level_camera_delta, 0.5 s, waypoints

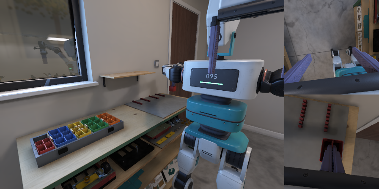R 337 311 1459, -26 93 25, 69 0 72, 2. L 241 30 317, 0 100 0, -71 0 70, 128. Base. Camera 443, 0 26 97, 100 2 0

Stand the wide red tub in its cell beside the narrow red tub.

R500498500500500500498 L500500500 B510500501
